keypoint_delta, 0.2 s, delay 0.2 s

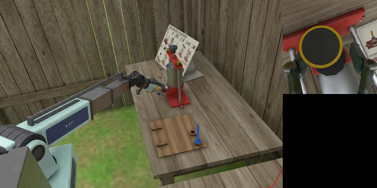R 16 871 1263, 67 65 35, -17 -33 93, 68. Base. Camera 936, -7 57 81, 99 13 0

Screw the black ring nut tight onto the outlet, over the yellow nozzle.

R488504558522422374525561364 B500500500
